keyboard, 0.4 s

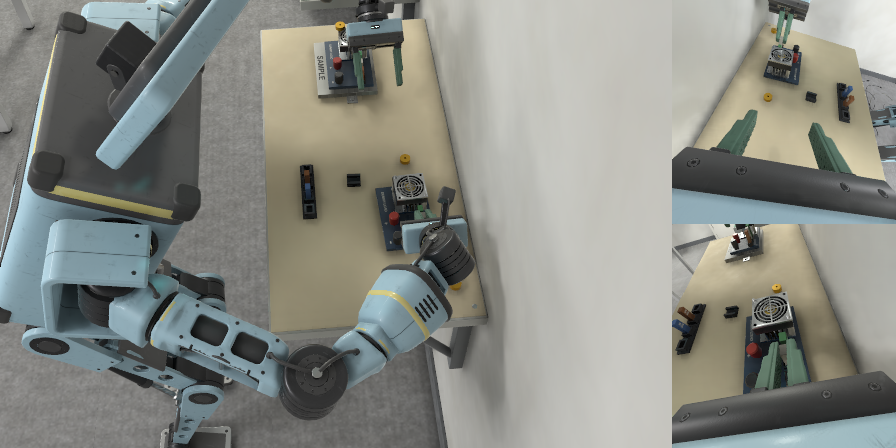R 133 1213 864, -10 58 81, 99 0 12, 9. L 60 1152 1162, 10 58 -81, -99 0 -12, 68. Base. Camera 1272, -2 82 57, 100 3 0

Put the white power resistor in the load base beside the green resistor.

R> f5 x9
